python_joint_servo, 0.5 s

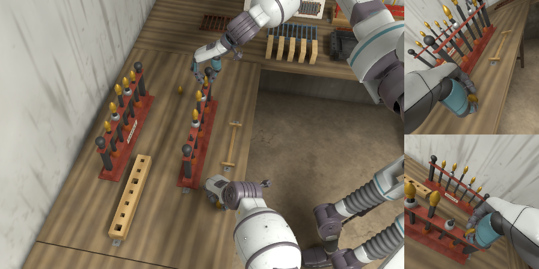R joints 76 97 -58 130 54 -62 66, 555 -490 215, 1 -1 -100, 94 -34 1, 10, tips 21 43 153, 34 73 154, 9 75 154. L joints 101 37 -101 117 49 -45 34, 574 -64 36, 0 0 -100, -50 86 0, 25, tips 21 -35 153, 33 -81 154, 9 -81 155. Torso joints 452. Camera 724 554 1172, -9 -63 -77, -99 15 0
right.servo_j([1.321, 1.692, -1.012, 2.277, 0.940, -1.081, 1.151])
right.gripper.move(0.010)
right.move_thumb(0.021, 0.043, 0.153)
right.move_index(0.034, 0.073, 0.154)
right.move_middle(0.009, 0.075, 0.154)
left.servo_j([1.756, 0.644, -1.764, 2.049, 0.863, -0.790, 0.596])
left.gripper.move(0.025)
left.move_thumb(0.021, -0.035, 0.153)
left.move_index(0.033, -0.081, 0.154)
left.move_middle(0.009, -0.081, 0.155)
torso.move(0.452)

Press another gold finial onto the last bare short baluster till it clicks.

right.servo_j([1.304, 1.684, -1.028, 2.266, 0.921, -1.065, 1.159])
right.gripper.move(0.000)
right.move_thumb(0.025, 0.075, 0.140)
right.move_index(0.031, 0.059, 0.149)
right.move_middle(0.008, 0.060, 0.148)
left.servo_j([1.757, 0.640, -1.764, 2.044, 0.866, -0.791, 0.594])
left.move_thumb(0.021, -0.036, 0.153)
left.move_index(0.033, -0.080, 0.154)
left.move_middle(0.009, -0.082, 0.155)
